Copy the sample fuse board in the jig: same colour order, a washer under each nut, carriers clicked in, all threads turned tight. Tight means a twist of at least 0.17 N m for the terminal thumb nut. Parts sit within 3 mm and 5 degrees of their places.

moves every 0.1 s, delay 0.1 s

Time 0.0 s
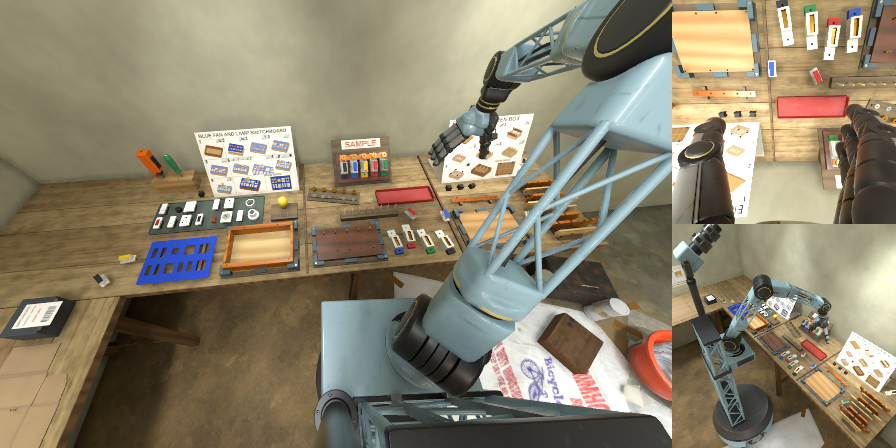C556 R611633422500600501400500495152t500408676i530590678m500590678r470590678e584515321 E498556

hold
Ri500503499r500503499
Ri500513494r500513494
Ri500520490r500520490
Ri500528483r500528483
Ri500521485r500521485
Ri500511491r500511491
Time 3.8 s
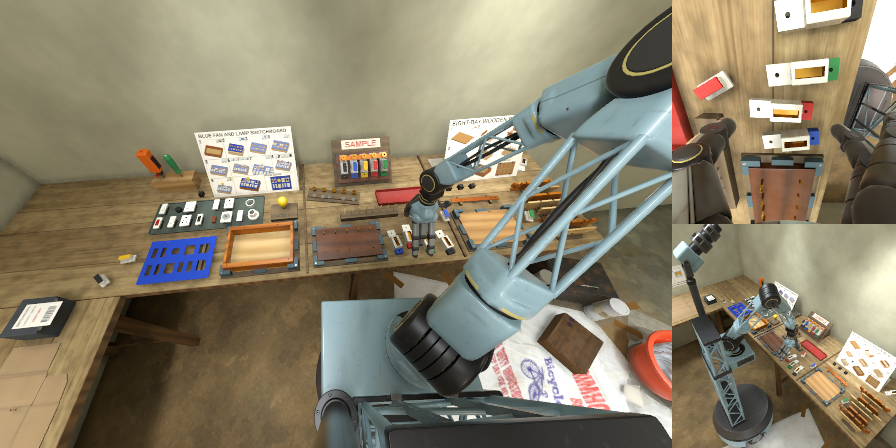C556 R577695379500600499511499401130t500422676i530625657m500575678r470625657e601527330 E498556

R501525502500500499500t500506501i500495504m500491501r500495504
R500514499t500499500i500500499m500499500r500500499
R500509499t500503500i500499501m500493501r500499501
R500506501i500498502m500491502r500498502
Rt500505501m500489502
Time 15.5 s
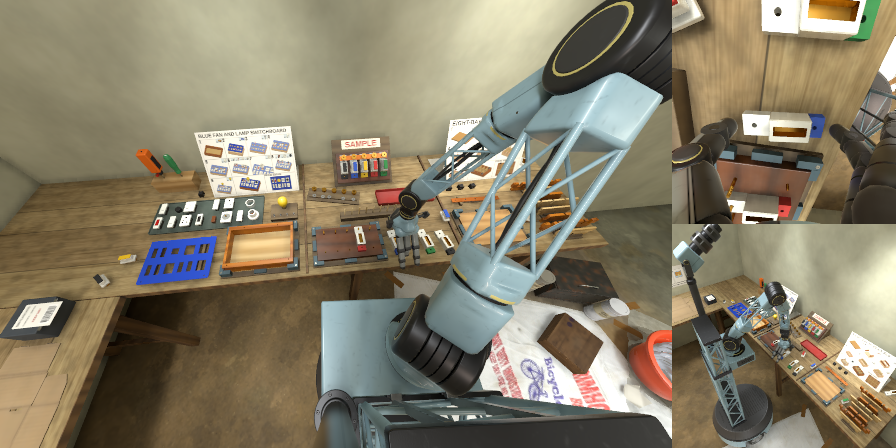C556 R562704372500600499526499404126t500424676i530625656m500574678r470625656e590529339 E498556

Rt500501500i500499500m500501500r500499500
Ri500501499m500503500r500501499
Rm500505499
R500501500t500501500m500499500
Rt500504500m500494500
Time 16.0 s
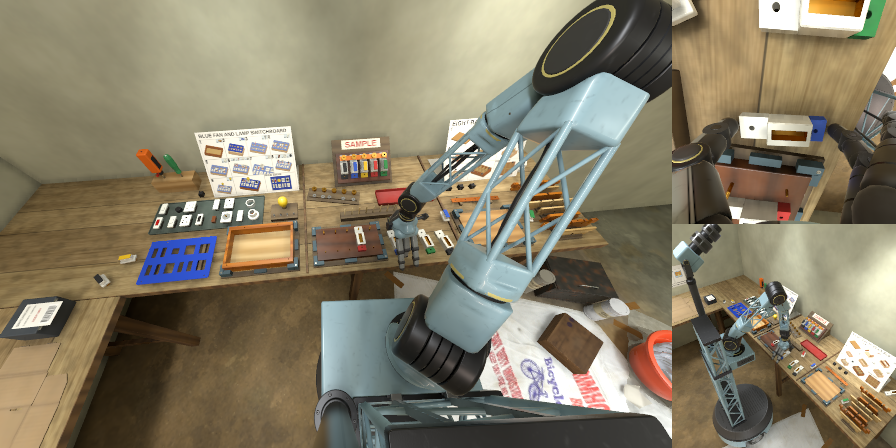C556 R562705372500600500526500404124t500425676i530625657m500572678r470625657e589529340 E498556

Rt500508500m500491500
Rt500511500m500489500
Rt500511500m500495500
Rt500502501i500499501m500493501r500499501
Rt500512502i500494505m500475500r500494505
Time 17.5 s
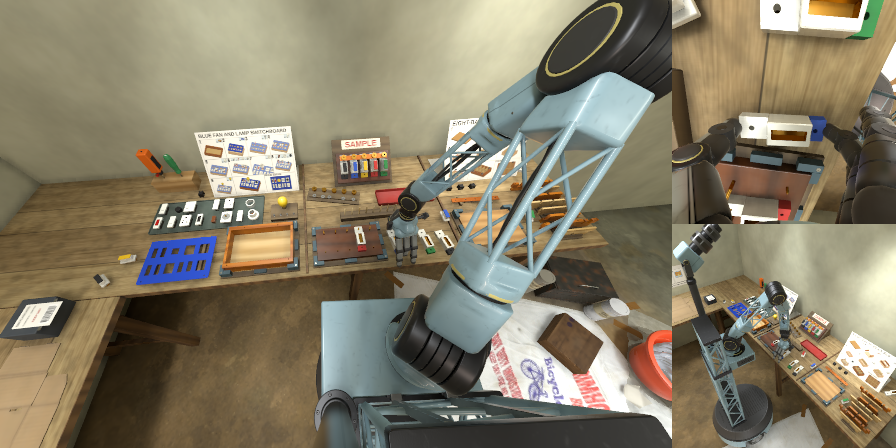C556 R562702372501600499526499403109t500431676i530603673m500563678r470603673e590527336 E498556

R498456501t500528500i500495502m500457495r500495502
R492459502i500495502r500495502
R485469504499501501500i500495502m500458495r500495502
R479481506499502501500m500457495
R475490506t500531499m500454493
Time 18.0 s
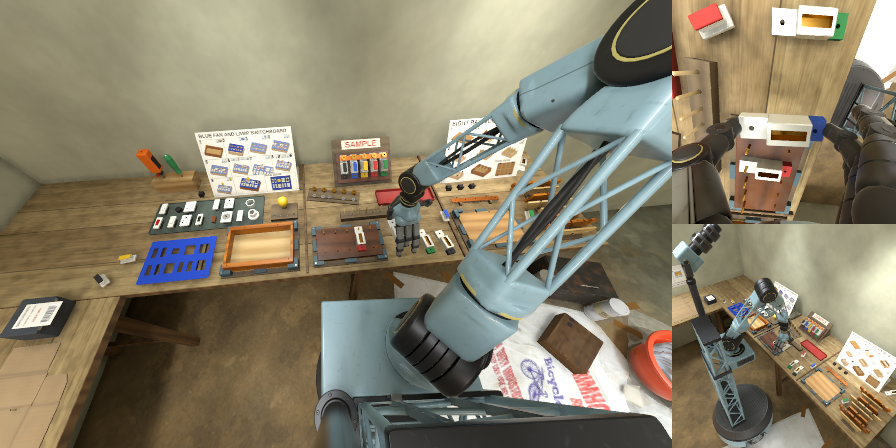C556 R558685373501600499525499403109t500431676i530596676m500563678r470596675e591518323 E498556

R470497505500501500500t500532499m500453493
R465499504500502500500
R455500501500503501500
R446500498500503501500
R441500495500503500500
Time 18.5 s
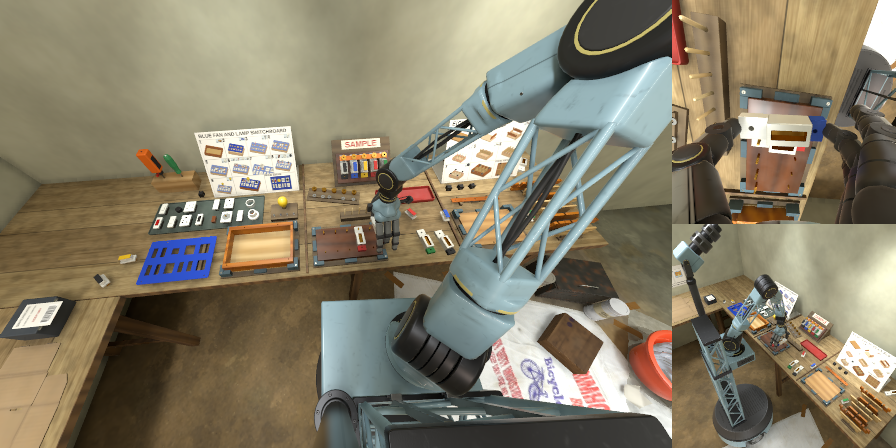C556 R538683374500600499521499402109t500431676i530595676m500563678r470595676e582518327 E498556

R440499493500504500500
R441499492500504500500
R443500492500503501500
R453502492500502501500
R466504494500502501500
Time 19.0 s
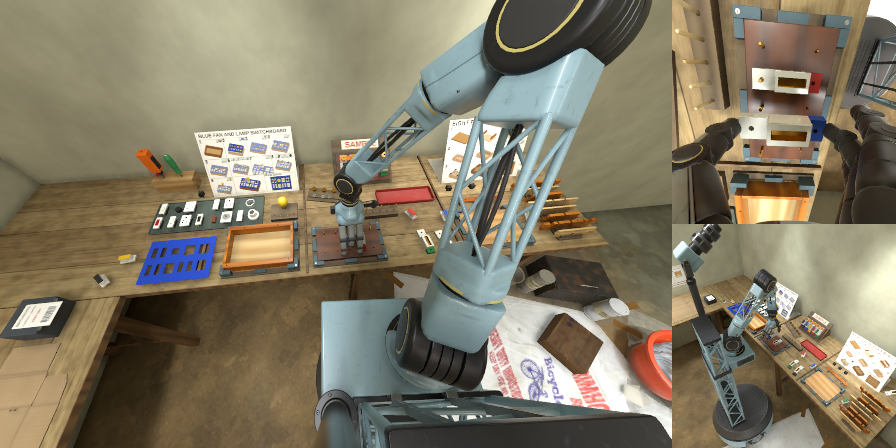C556 R507684370500600499515499401109t500431676i530595676m500563678r470595676e562518336 E498556

R480508497
R490514499
R497513499500500500500
R500507499
R500502499
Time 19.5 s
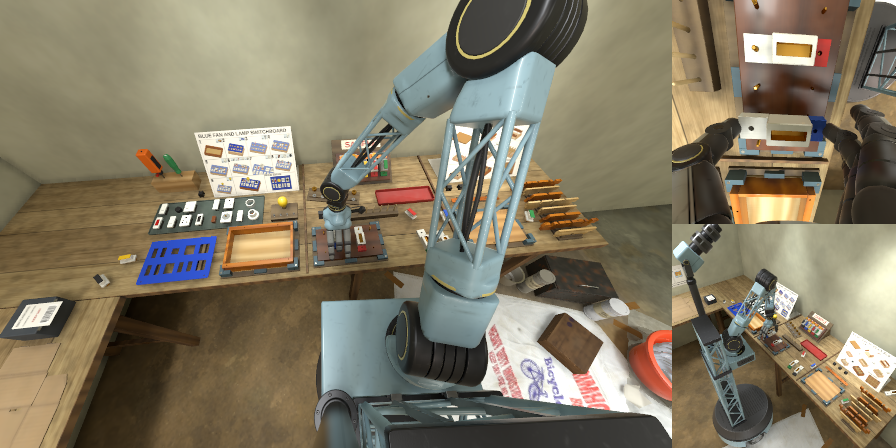C556 R499689369500600499513499401109t500431676i530595676m500563678r470595676e554522341 E498556

R500501500
hold
hold
hold
R501500500
R501502499
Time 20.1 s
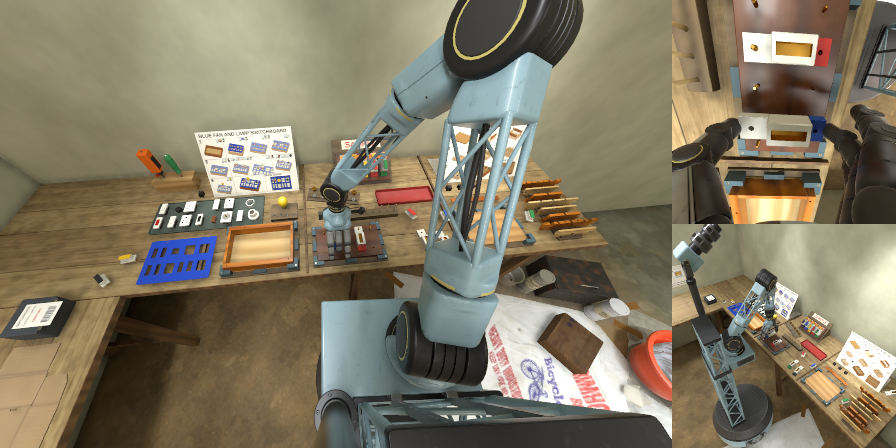C556 R499689369500600499513499401109t500431676i530595676m500563678r470595676e553522342 E498556

R501504499
R500505500
R500505500
R500504500
R500504500
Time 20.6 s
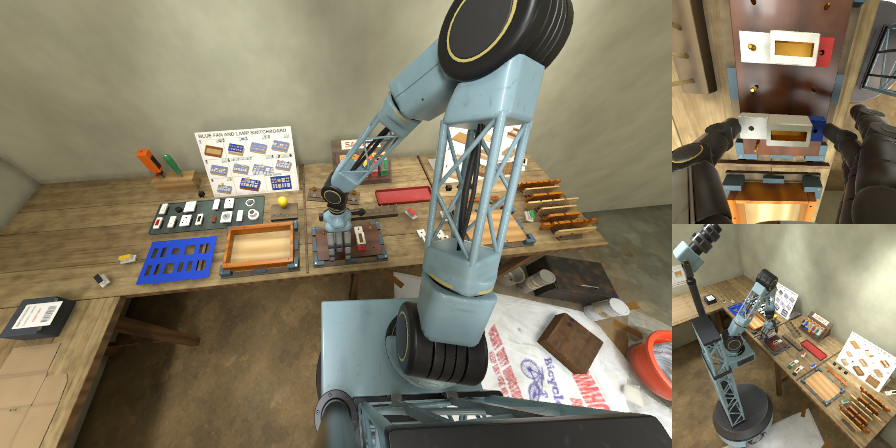C556 R499692368500600499513499401109t500431676i530595676m500563678r470595676e552524344 E498556

R500505500
R500505500
R500504500
R501504500
R501505500
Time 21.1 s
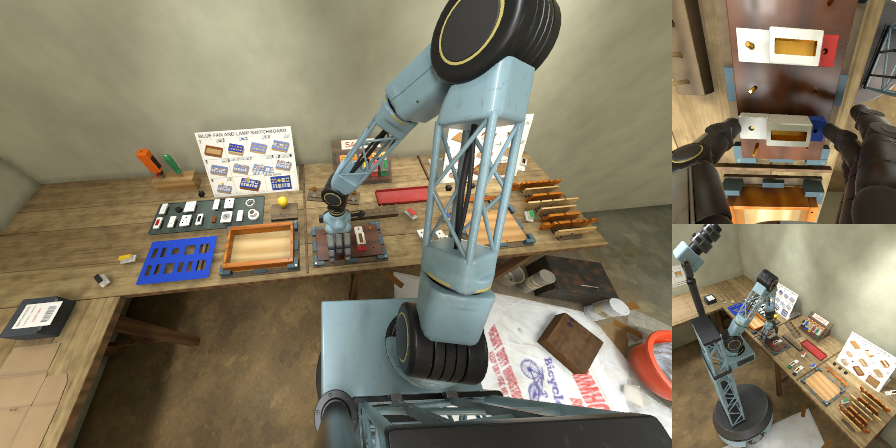C556 R499695369500600499513499401109t500431676i530595676m500563678r470595676e550525346 E498556

R500505499
R500505499
R501505500
R501504500
R500504500
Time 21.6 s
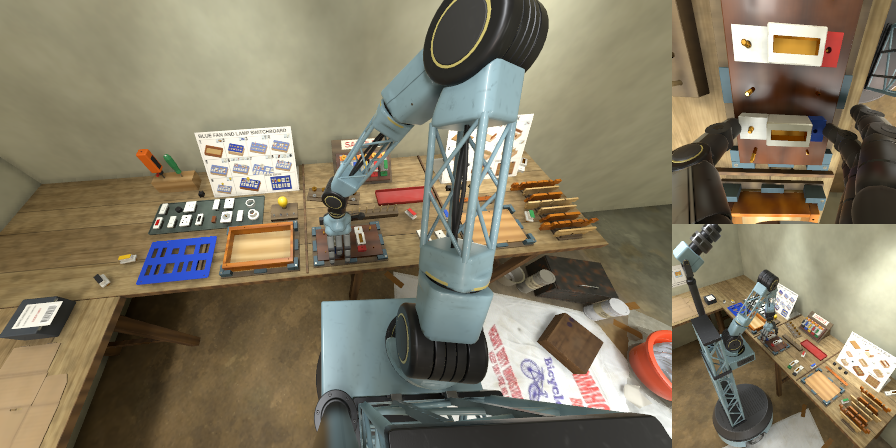C556 R499698368500600499513499401109t500431676i530595676m500563678r470595676e548527348 E498556

R500505500
R501504500
R501502500
R500500500
hold
hold
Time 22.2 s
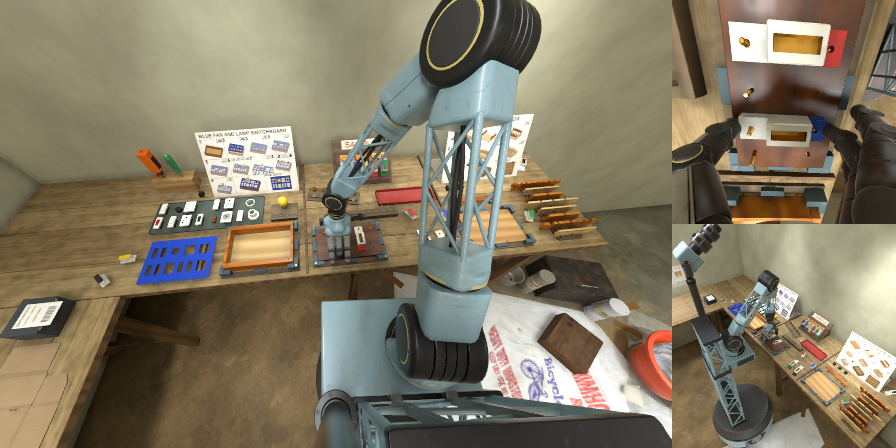C556 R499699369500600499513499401109t500431676i530595676m500563678r470595676e548527349 E498556

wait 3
R501500500t500518501m500473499
Rt500502500m500497500
Rt500499500m500501500
hold
Rt500499500
Rm500500501
Rt500496501m500503500
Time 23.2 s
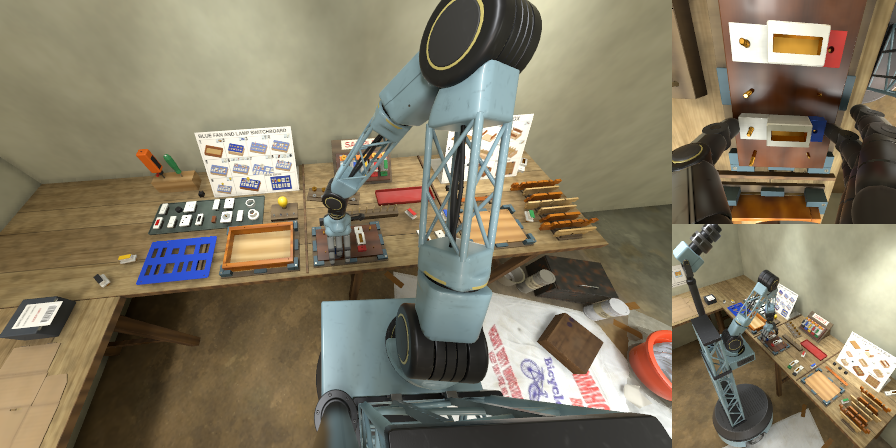C556 R499699369500600499513499401114t500428675i530595676m500566678r470595676e548527349 E498556

Rm500503500
Rt500496501m500503500
Rm500501500
Rt500495500i500511494m500505500r500511494
Rt500493500i500517491m500507500r500517491
R500495500t500492500i500517490r500517490
R500485500t500497500i500515490r500515490
R500477499t500501500i500513490r500513490
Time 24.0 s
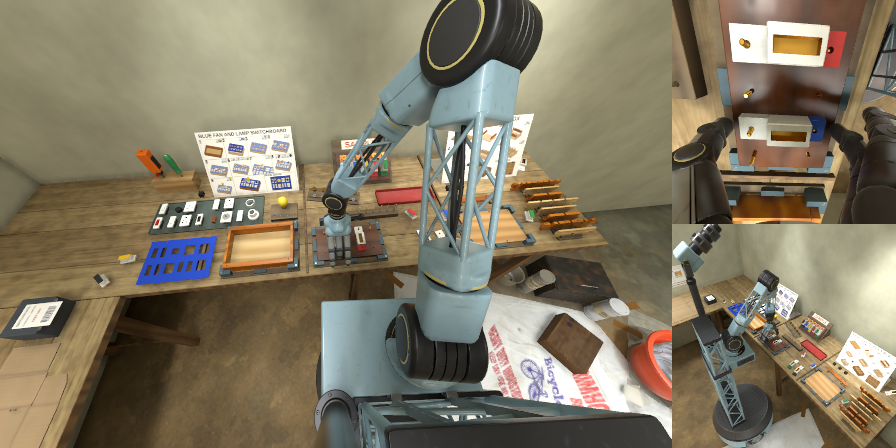C556 R499698368500600499513499401134t500417676i530610668m500574678r470610668e548527348 E498556

R500473499t500503500i500510492r500510492
R500476500t500504500i500506495r500506495
R500484501500500500500i500503497r500503497
R500493501t500503500
Ri500501499r500501499
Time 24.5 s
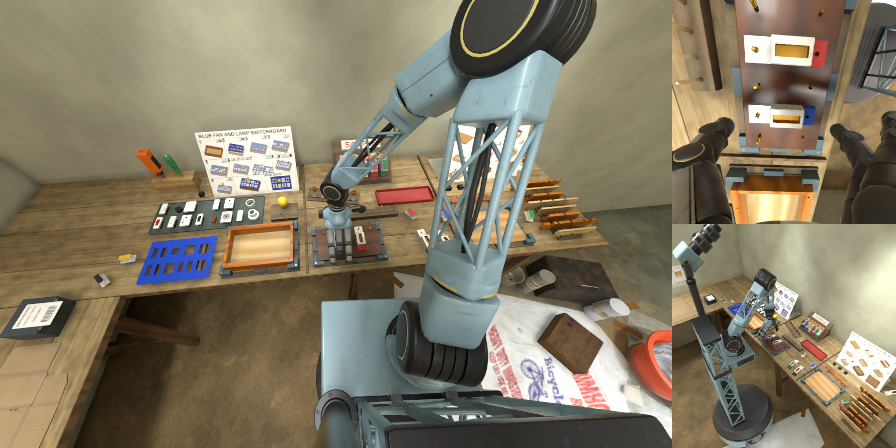C556 R499686368500600499513499401132t500420676i530623658m500575678r470623658e554520340 E498556

hold
hold
R502494500500502500500t500500499m500501500
R506489500500505500500
R515490502501513500500
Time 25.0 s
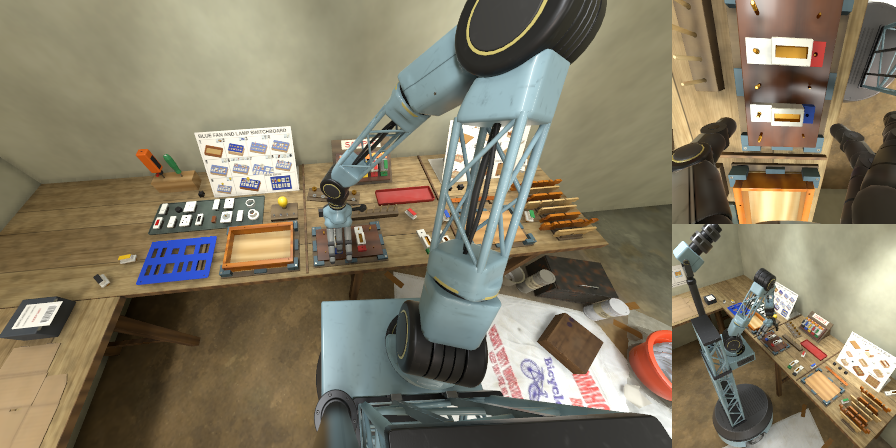C556 R499684368500600499511499401130t500422676i530624657m500576678r470624657e555520338 E498556

R525495504500522500500
R534498506500530500500
R541500506500536500500
R543500506500538500500
R544500506500539499500
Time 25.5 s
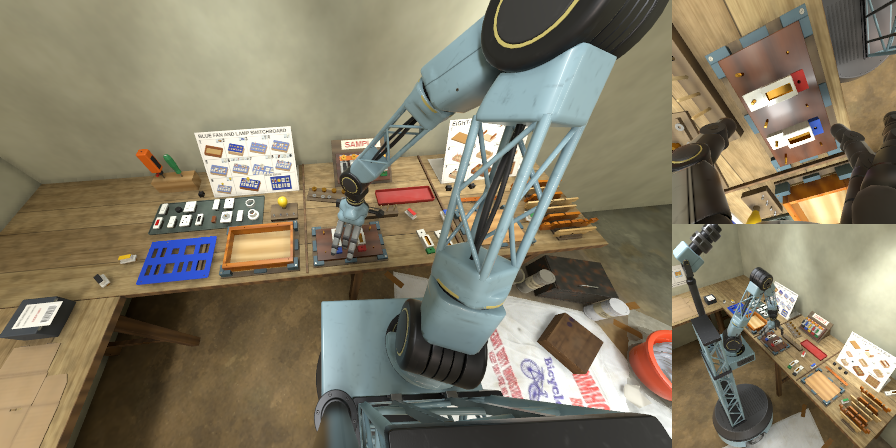C556 R516683371499600500461499408131t500422676i530624657m500576678r470624657e559515331 E498556

R544499506500539499500
R543500505500538499500
R544500504500538499500
R543500503500538500500
R543500502501538500500
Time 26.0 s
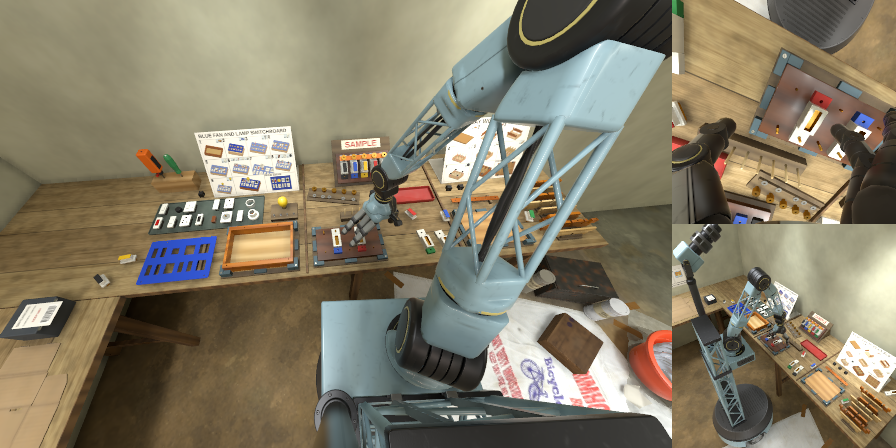C556 R541682374499600500406499465131t500422676i530624657m500576678r470624657e564512324 E498556

R543500501500538499500
R543500500500538499500
R544499500500538499500
R544499499500538499500
R543500499500538500500
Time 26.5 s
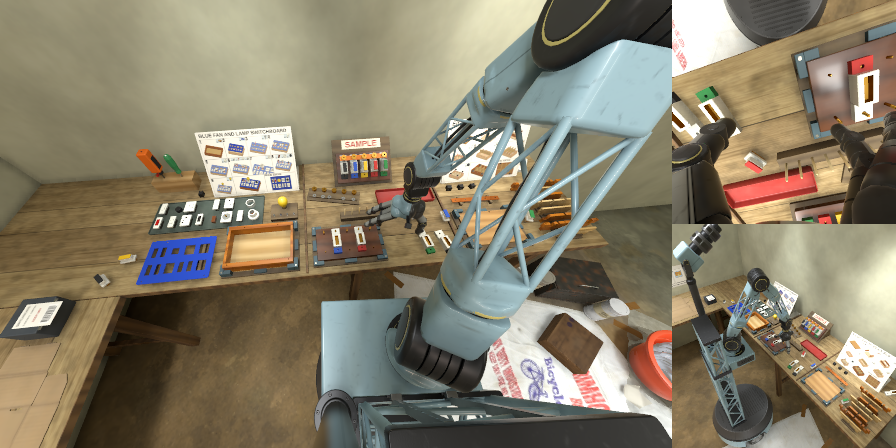C556 R565682375499600501407499536131t500422676i530624657m500576678r470624657e568511321 E498556

R543500498500538500500
R544500498500538500500
R542500498500537499500
R539501498500535499500
R532501498500529499500
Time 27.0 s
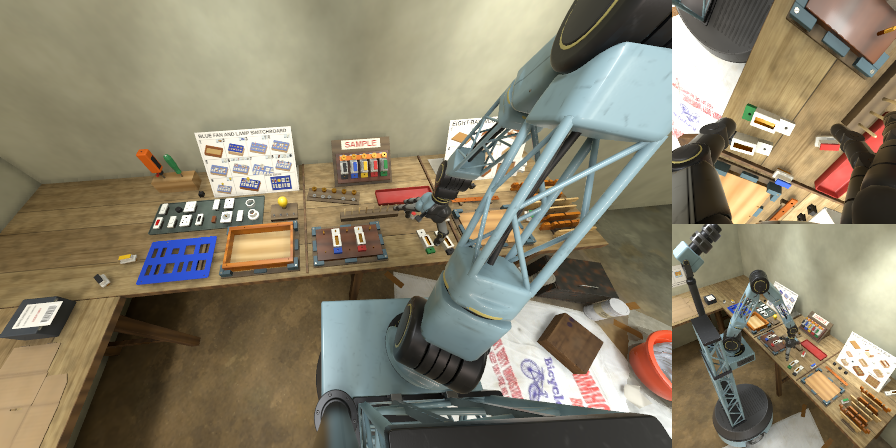C556 R587683374499600501452498588131t500422676i530624657m500576678r470624657e573512321 E498556

R525504498500521500500
R515510499500512500500
R507516500500506499500
R502513501
R500507500
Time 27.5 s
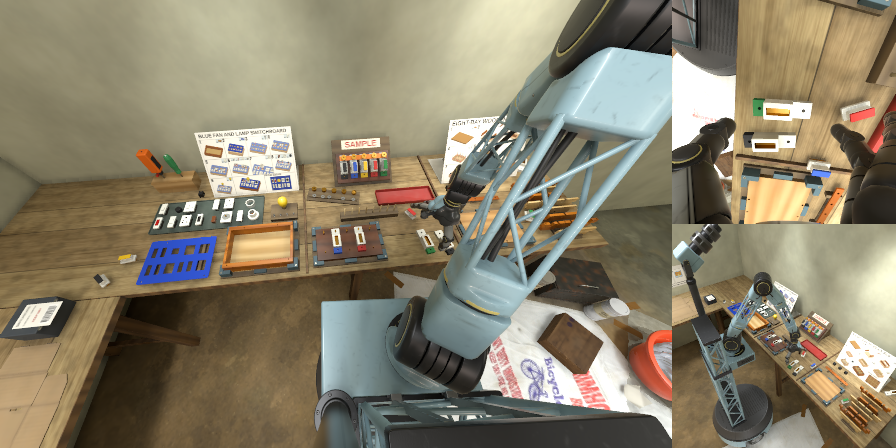C556 R595687374499600501474499596131t500422676i530624657m500576678r470624657e576515325 E498556

R500503499500500500500
hold
hold
hold
hold
R501508500
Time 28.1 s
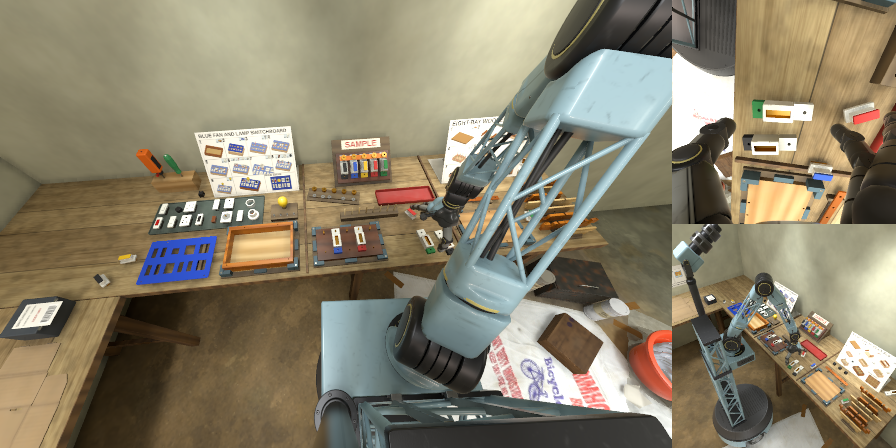C556 R595689374499600501474499596131t500422676i530624657m500576678r470624657e577516327 E498556

R501517500t500501500m500499500
R500527500t500503501i500499501m500496501r500499501
R500532500500501500500t500502500i500501500m500499500r500501500
R500528500i500500501m500498500r500500501
R500519500t500505501i500496504m500493501r500496504
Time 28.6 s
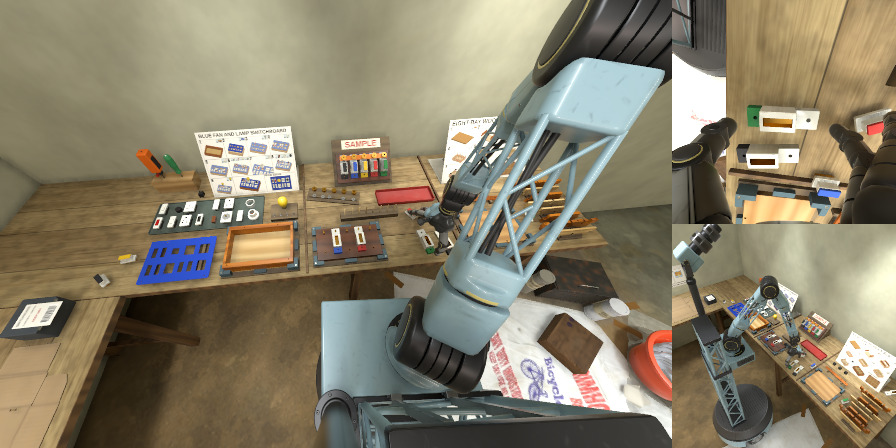C556 R595699374499600501474499597127t500424676i530625657m500574679r470625657e581522335 E498556

R499511499t500501500i500499501m500499500r500499501
R499506499t500504501i500499500m500494501r500499500
R500503500t500499500i500502498m500503499r500502498
R500501500i500503497r500503497
Rt500498499i500503497r500503497
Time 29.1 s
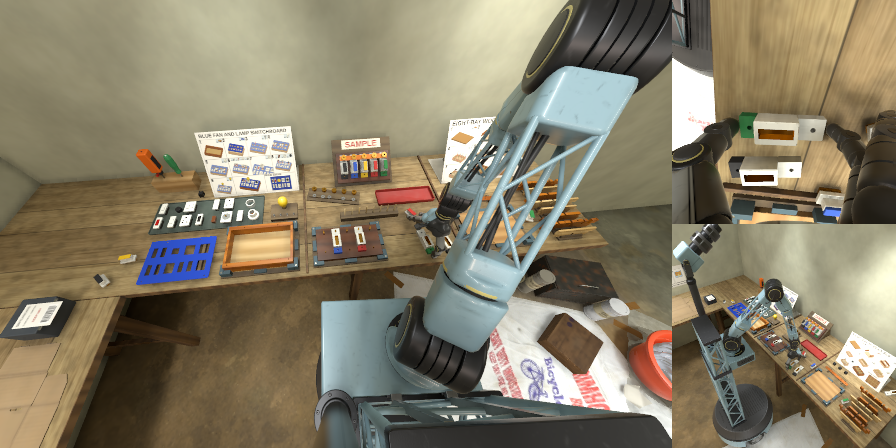C556 R595705374499600501475499597121t500426677i530621661m500571679r470621661e583527340 E498556

Rt500501499i500504497m500500499r500504497
Rt500505500m500495500
Rt500509500m500492500
Rt500511500m500490500
Rt500504501m500492501
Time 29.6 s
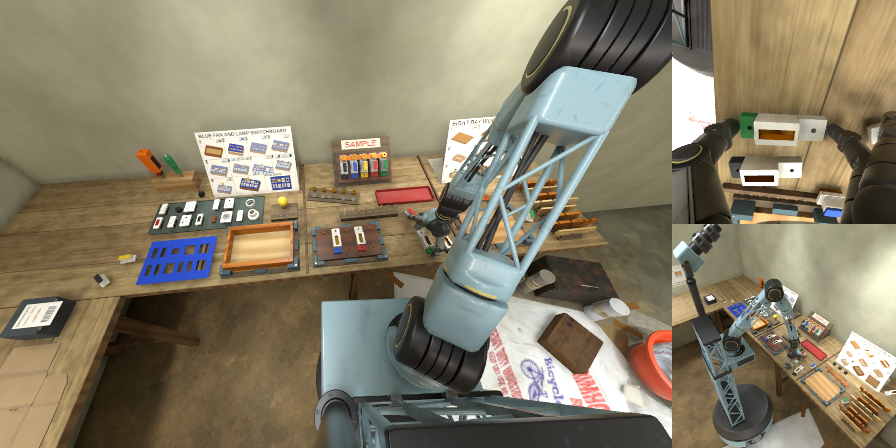C556 R595705374499600501475499597117t500428676i530624658m500568678r470624658e582527340 E498556

Rt500513502i500495504m500476501r500495504
Rt500524501i500493506m500460498r500493506
Rt500529500i500493506m500456496r500493506
Rt500532499i500492506m500454494r500492506
Ri500492506r500492506
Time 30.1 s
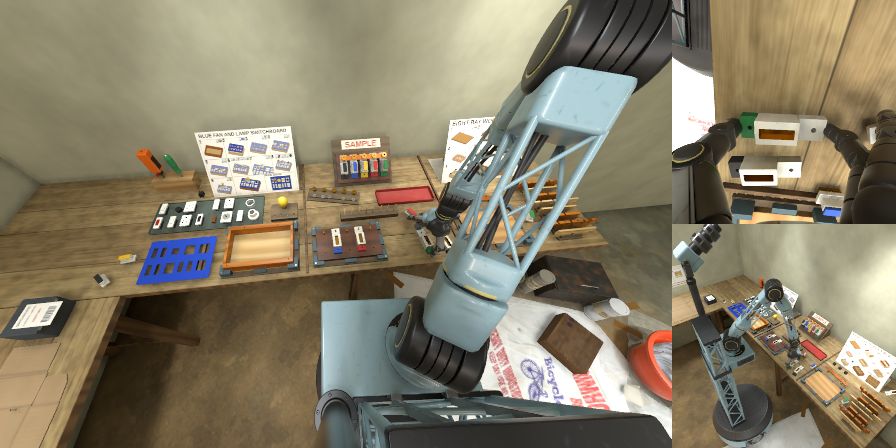C556 R595705374499600501475499597109t500432676i530618663m500564678r470618663e582526340 E498556

Ri500492506m500453494r500492506
Ri500492505r500492505
Ri500492505r500492505
R500499499i500493504r500493504
R500492499i500493504r500493504
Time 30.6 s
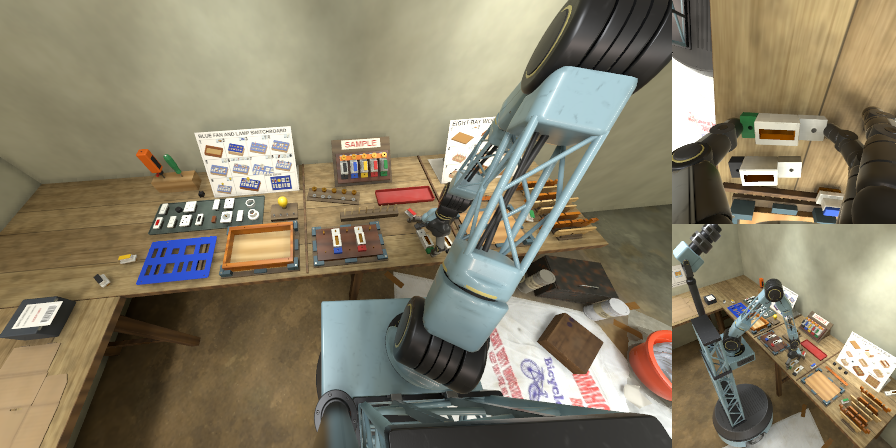C556 R595705374499600501475499597109t500432676i530605671m500564678r470605671e582526340 E498556

R499482500
R495467501
R489456501i500497501r500497501
R478459500500501499500
R466469500500503500500i500497501r500497501
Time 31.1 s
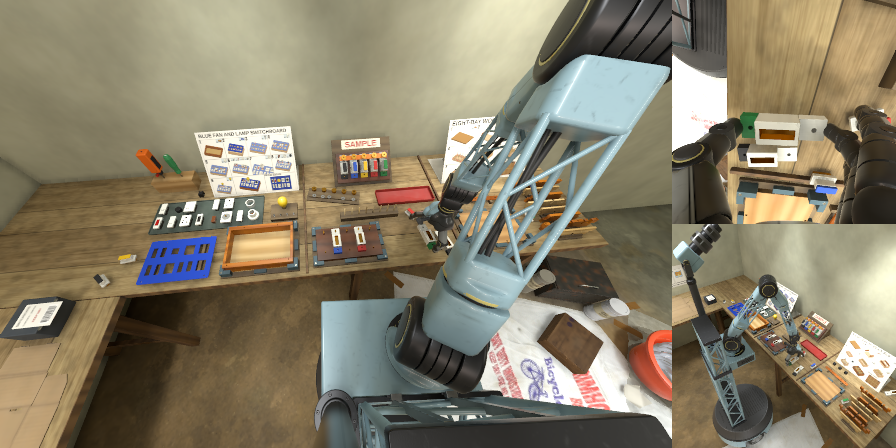C556 R593693374499600501474498597109t500432676i530599675m500564678r470599675e577518330 E498556

R452481502499503500500t500531499i500497501r500497501
R444490502499503500500e469492494
R437497502499504500500e479496497
R436499502500504500500e485498499
R438499501500504501500e481499501
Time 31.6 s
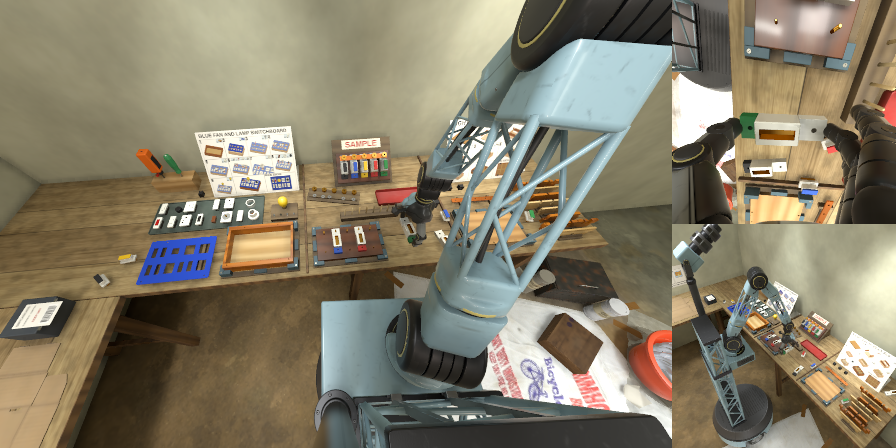C556 R563683374501600501482499598109t500432676i530595676m500564678r470595676e559510323 E498556

R440500500500503501500e475499503
R450502500500503501500
R463504501
R478509501500501501500
R489514500
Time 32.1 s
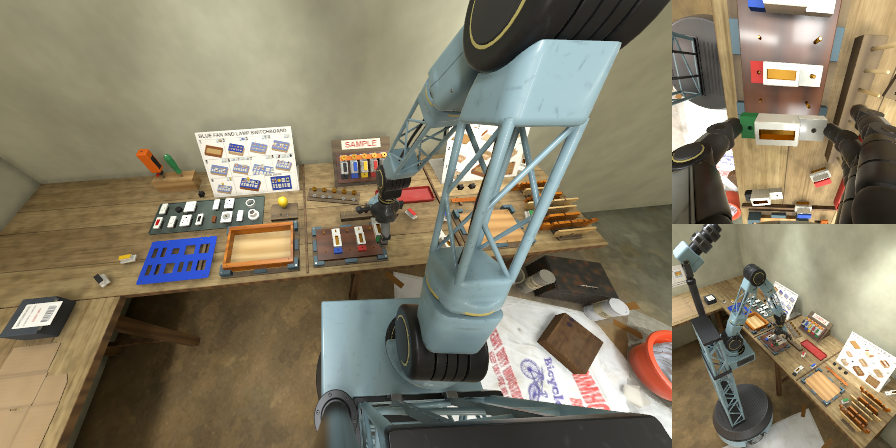C556 R539684374500600501486499599109t500432676i530595676m500564678r470595676e548511325 E498556

R496513500
R499508500
R500503500
hold
hold
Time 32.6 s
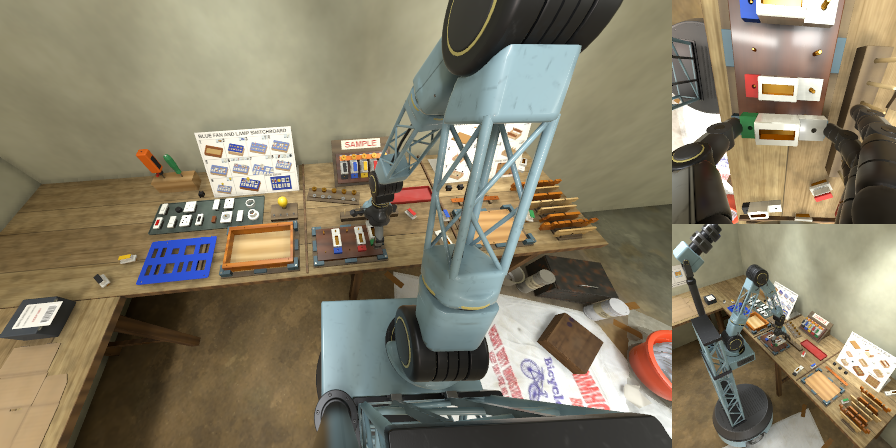C556 R535689374500600501487499599109t500432676i530595676m500564678r470595676e546514330 E498556

hold
hold
R500501499500501500500
R501502498
R502504498501500500500
R502505499
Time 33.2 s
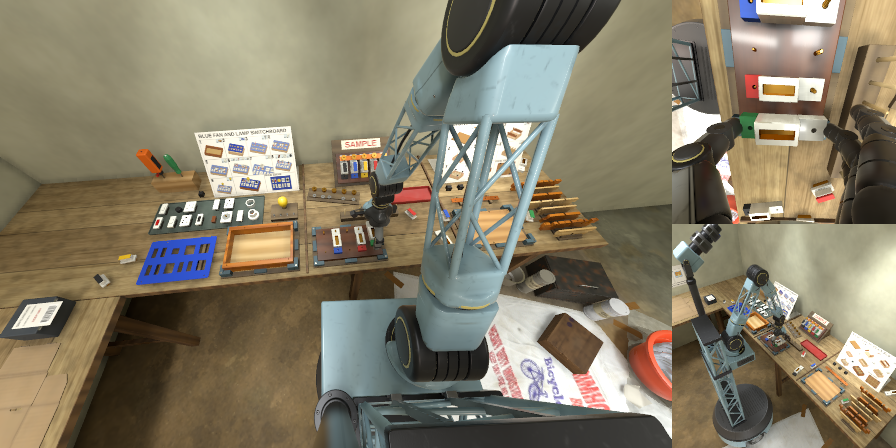C556 R536690374500600501487499599109t500432676i530595676m500564678r470595676e546514330 E498556

R501505500
R500504500
R500504500
R500504500
R500505500
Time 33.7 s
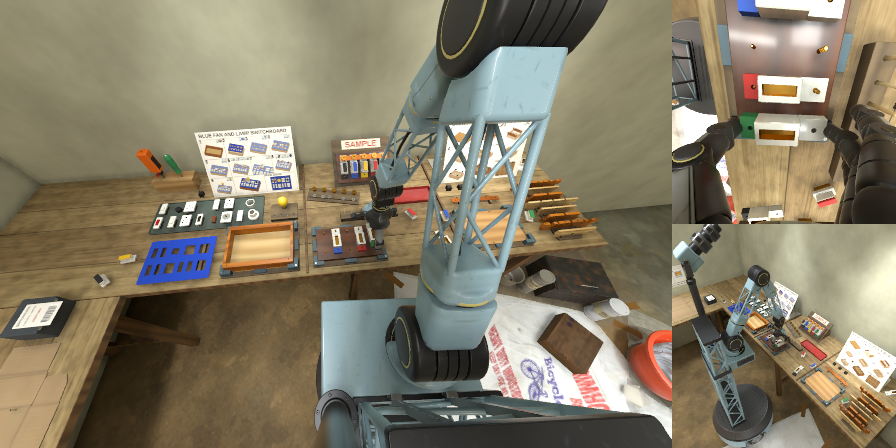C556 R536693374500600502487498599109t500432676i530595676m500564678r470595676e545516333 E498556

R500505500
R500504500
R500504500
R500505500
R500505500
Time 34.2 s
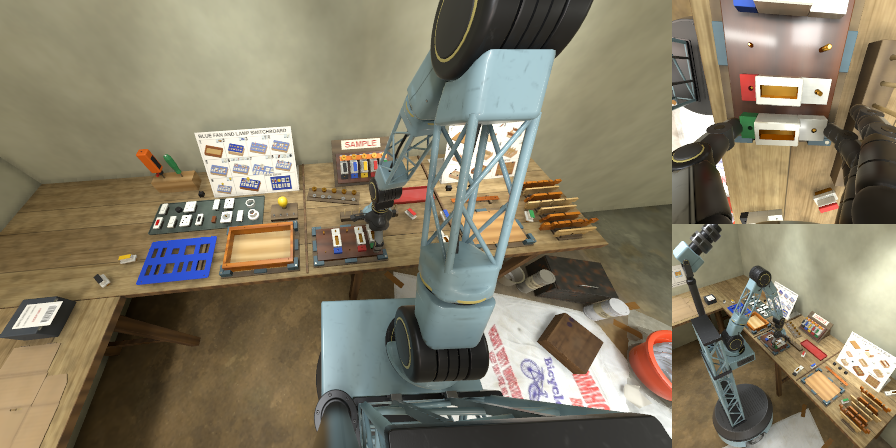C556 R536696374500600502487498599109t500432676i530595676m500564678r470595676e545517336 E498556

R500505500
R500504500
R500504499
R500505500
R500504500
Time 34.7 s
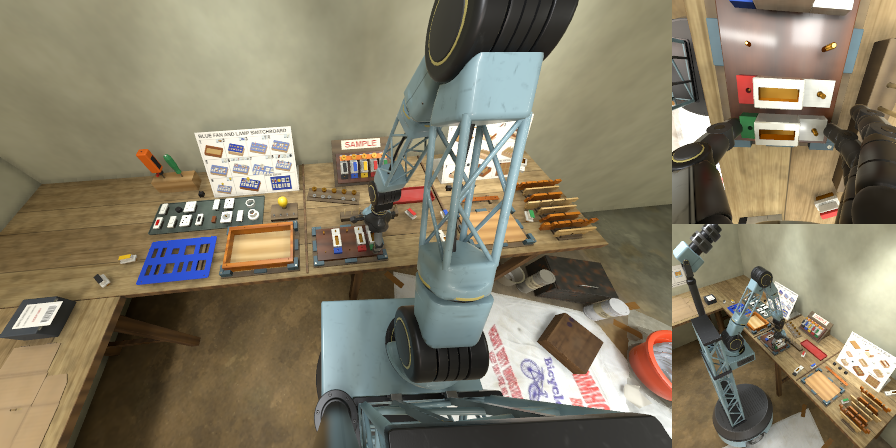C556 R536699374500600502487498599109t500432676i530595676m500564678r470595676e544519338 E498556

R500499500
hold
hold
hold
hold
hold
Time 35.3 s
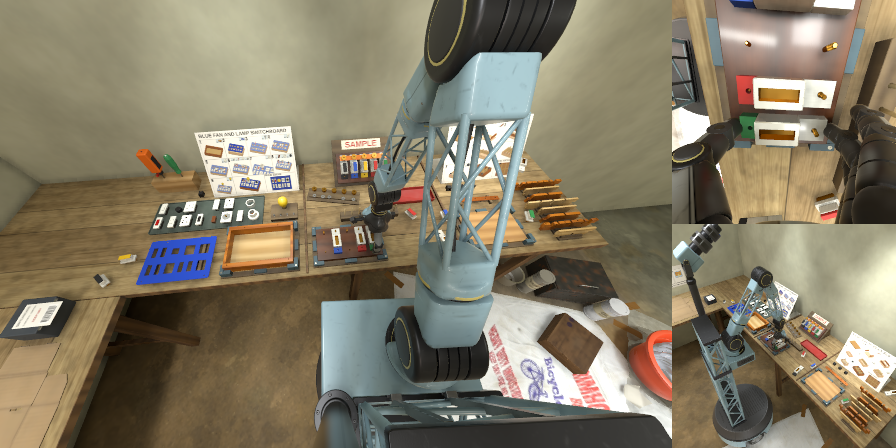C556 R536699374500600502487498599109t500432676i530595676m500564678r470595676e544520339 E498556

R500500500t500526499m500460496
Rt500511501m500483501
Rt500499500m500500501
Rm500501500
Rt500499500
Rm500499500
Rt500497501m500501500
Rt500492501i500510495m500507500r500510495
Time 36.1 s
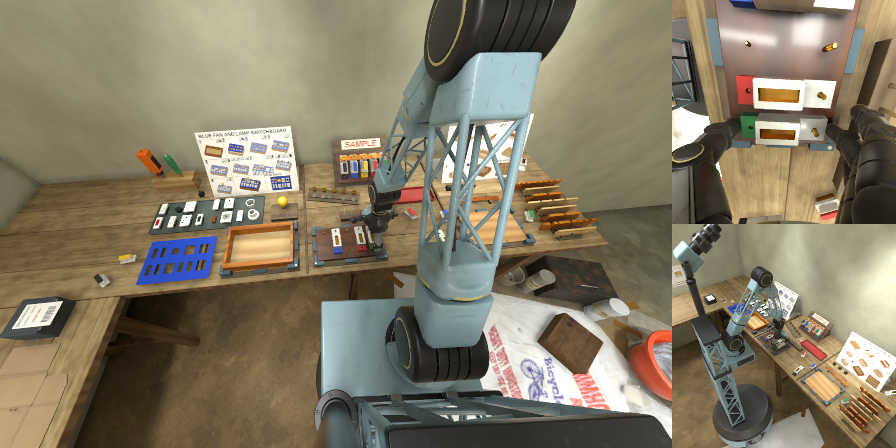C556 R536699374500600501487498599114t500430676i530595676m500567678r470595676e544520339 E498556

Rt500489500i500519489m500510500r500519489
Ri500520488m500507499r500520488
R500499500t500497499i500518488r500518488
R500491500i500511492r500511492
R500481500t500502499i500508494r500508494
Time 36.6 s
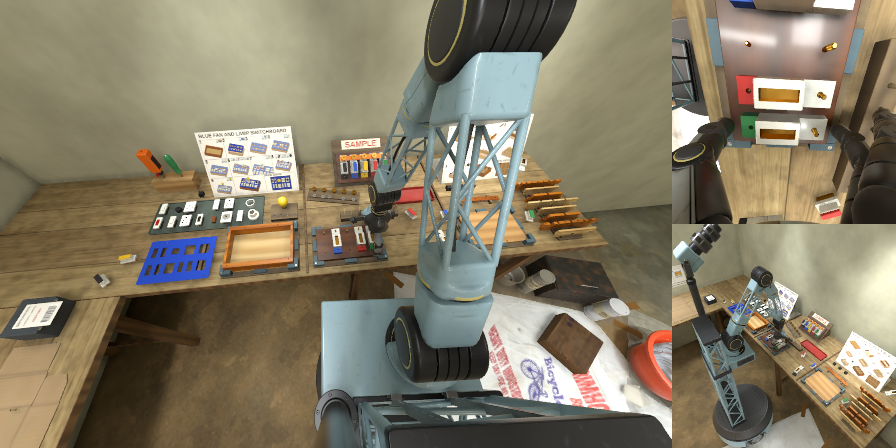C556 R536697374500600502487498599132t500420676i530620661m500576678r470620661e544519337 E498556

R500475500t500502500
R500474500499500500500m500499500
R500480500i500501499r500501499
R500488500
R500495500
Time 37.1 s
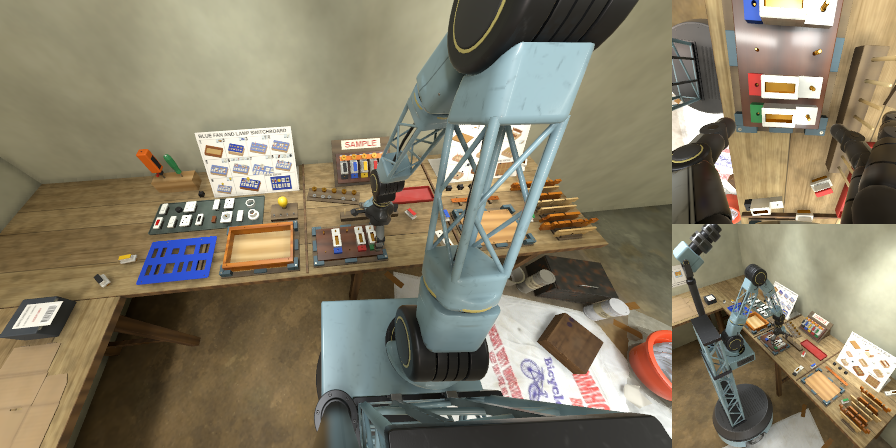C556 R536686374500600501487499599130t500422676i530624658m500575678r470624658e546512328 E498556

hold
hold
R503495500m500501501
R509491500
R525491500500499500500
R542495500500497500500
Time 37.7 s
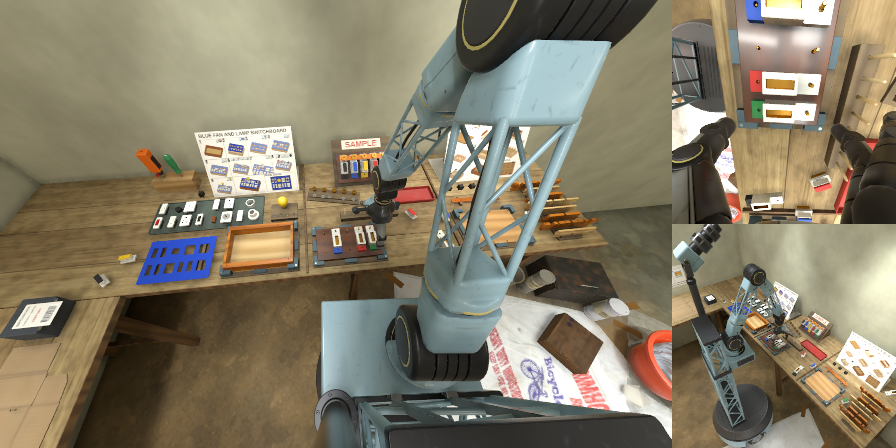C556 R537684374500600501487499599131t500422676i530624657m500576678r470624657e548511324 E498556

R557499501500496500500e522499497
R565500500500496500500e517501499
R567500499500496500500e514502501
R568500498500496499500e513503504
R566500497500496499500e516504505
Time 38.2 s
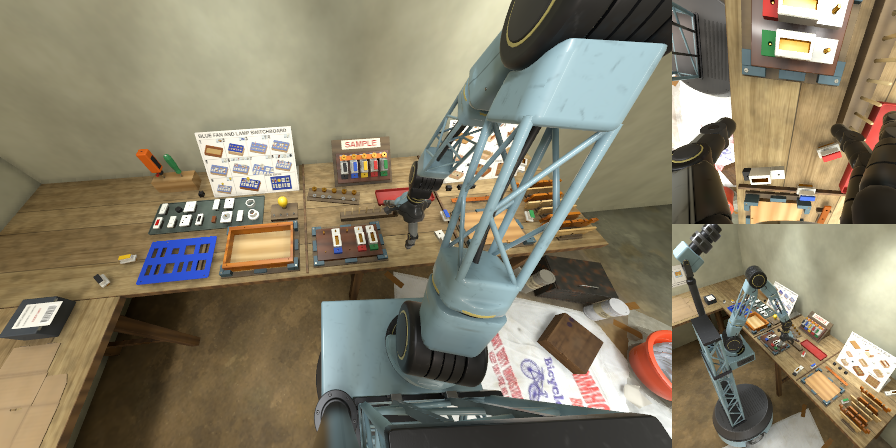C556 R567683374499600501480499598131t500422676i530624657m500576679r470624657e559510323 E498556

R563500498500496499500
R563500498500496499500
R564500498500496499500
R555502497499497499500
R543503498500498499500
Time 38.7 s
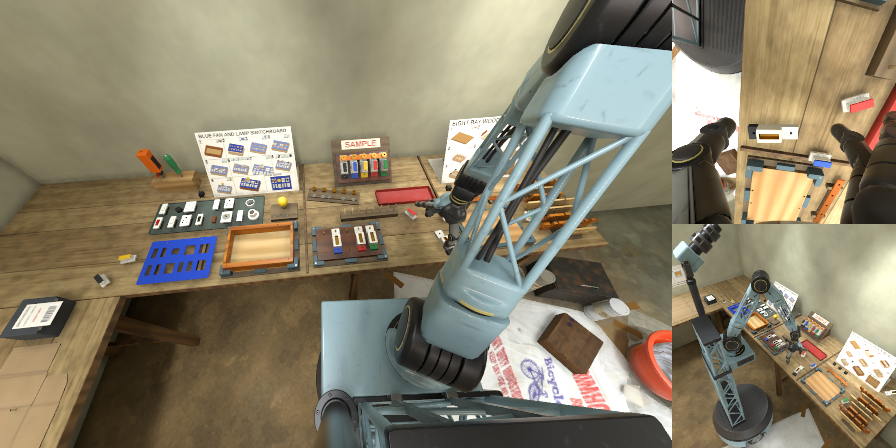C556 R601683373499600501473499596131t500422676i530624657m500576679r470624657e573513324 E498556

R527508499
R514515499500499500500
R504514500
R501509500
R500503500
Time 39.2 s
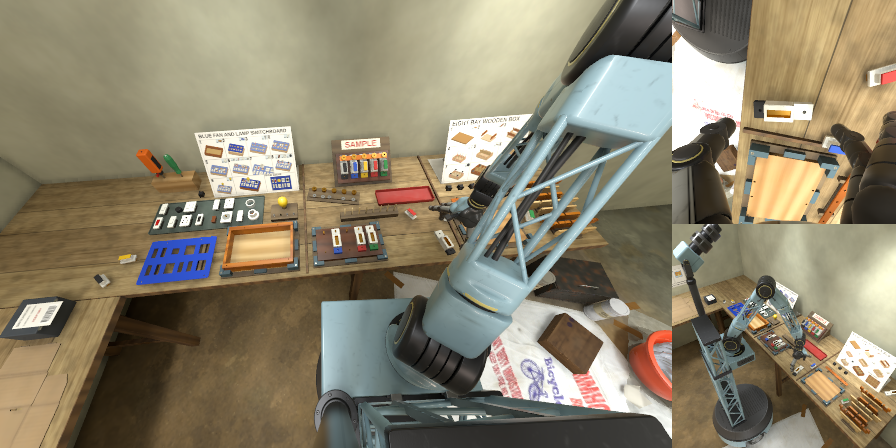C556 R615688373499600500470499595131t500422676i530624657m500576679r470624657e583518327 E498556

R500502500
hold
hold
hold
R500508500
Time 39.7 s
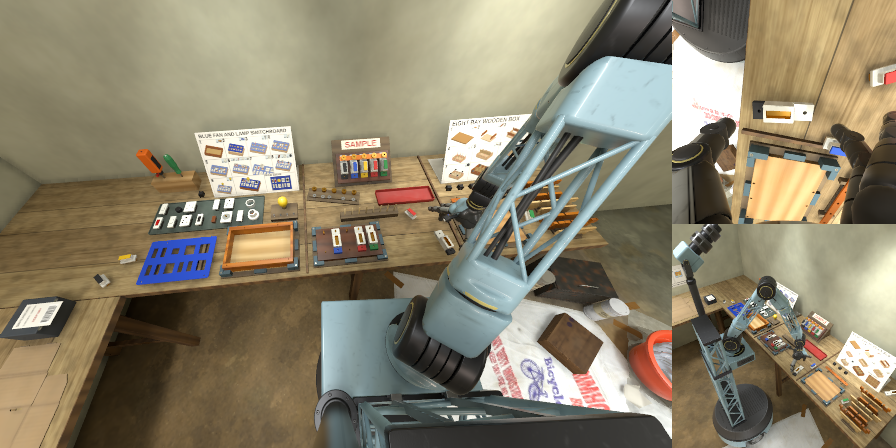C556 R615689373499600501470499596131t500422676i530624657m500576679r470624657e584518328 E498556

R501517500500500499500t500501500
R501527500t500502500m500498500
R501532500t500506501i500497503m500492501r500497503
R500528499t500501500i500500499m500499500r500500499
R500519500t500502500i500499500m500497500r500499500
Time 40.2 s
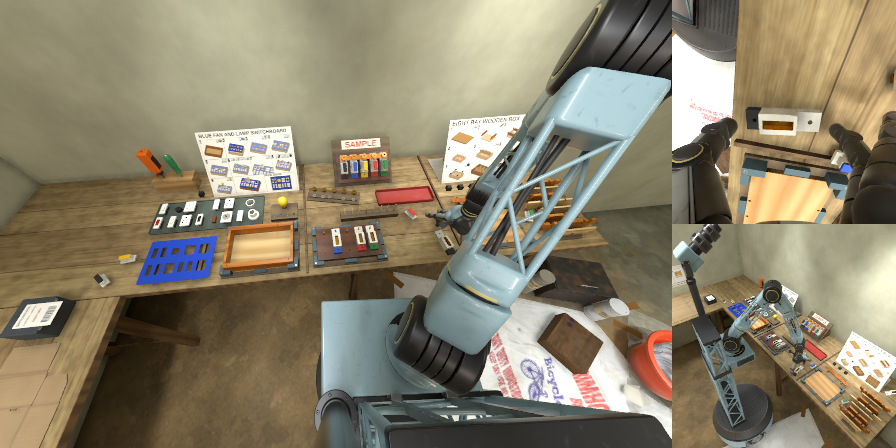C556 R616701373500600500471500596124t500425676i530624658m500572679r470624658e588525335 E498556

R499511500t500507501i500498502m500490501r500498502
R500507500t500499499i500504497m500502499r500504497
R500504500t500504500i500504497m500495500r500504496
Rt500497499i500505496m500506499r500505496
Rm500506499r500505496
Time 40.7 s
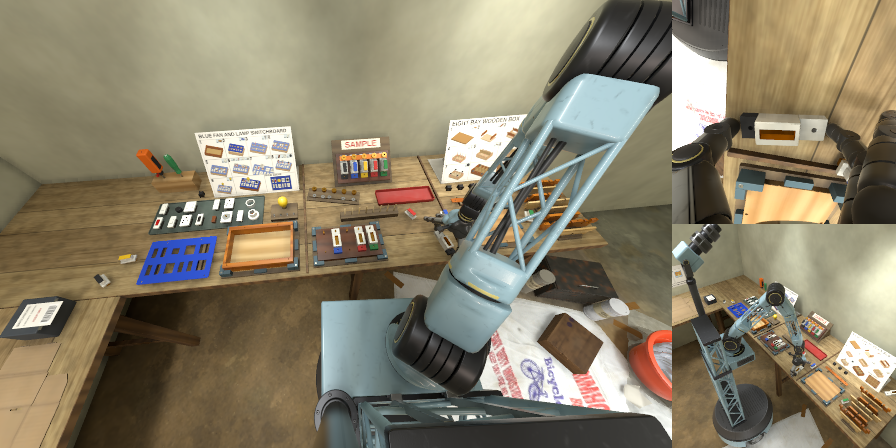C556 R615705373500600501470499595118t500427676i530622659m500569679r470621661e591529339 E498556

Rt500502500m500499500r500504496
Rt500507500m500493500
Rt500510500m500488500
Rt500504500m500498500
Rt500511501i500499500m500484501r500497503
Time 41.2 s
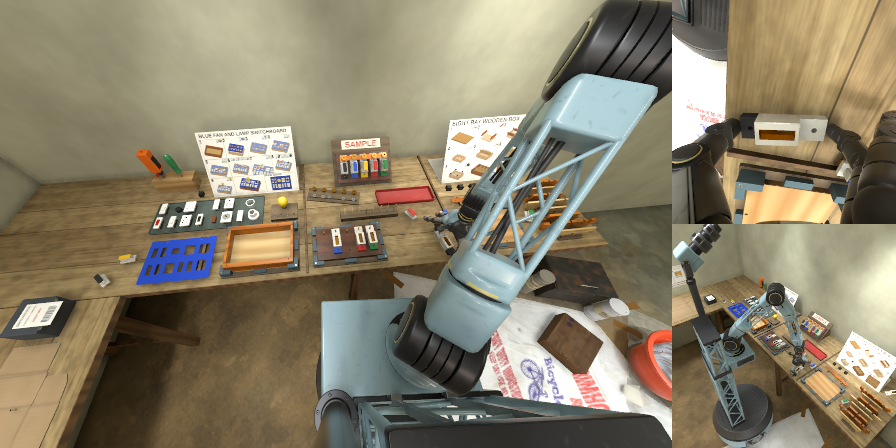C556 R616705373500600501470499596113t500430676i530623658m500567678r470624657e591529339 E498556

Rt500522501i500496503m500467500r500494505
Rt500530500i500493506m500455497r500493506
Ri500494505r500492506
Rt500532499i500495504m500454495r500492506
Rt500532498i500495503r500492506
